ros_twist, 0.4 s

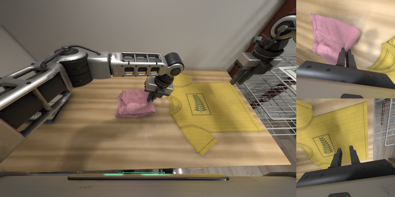R 437 -381 958, 0 0 -100, 2 -100 0, 24. L 408 -11 866, 0 34 -94, 2 -94 -34, 6. Base. Head 0 54. Camera 113 0 1283, 58 0 -81, 0 -100 0

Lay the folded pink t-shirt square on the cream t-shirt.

right_twist: {linear: {x: 0.000, y: 0.000, z: 0.000}, angular: {x: 0.00, y: 0.00, z: 0.00}}
right_gripper: {position: 0.024}
left_twist: {linear: {x: 0.000, y: 0.019, z: 0.074}, angular: {x: 0.03, y: 0.02, z: 0.00}}
left_gripper: {position: 0.006}
cmd_vel: {linear: {x: 0.000, y: 0.000}, angular: {z: 0.000}}
head: {pan: 0.00, tilt: 0.00}
